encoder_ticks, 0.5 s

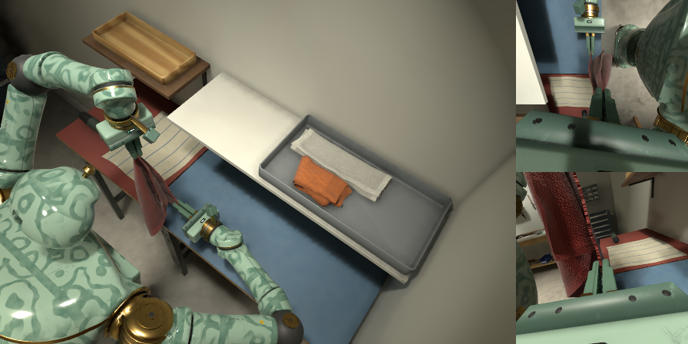R joints 76 52 -93 121 -11 21 -119, 406 -6 923, 2 100 -9, 100 -2 -1, 5. L joints 145 17 -81 93 -97 136 -68, 361 40 1211, -1 1 -100, -97 23 1, 3. Torso joints 234. Base. Camera 96 -479 1960, 45 29 -84, 60 -80 5
2913,2642,987,3421,1928,2286,693,5,3695,2244,1130,3111,940,3597,1275,3,234,0,0,2048

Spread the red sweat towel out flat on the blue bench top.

2913,2642,987,3421,1928,2286,693,7,3695,2244,1129,3111,940,3597,1274,0,234,0,0,2048
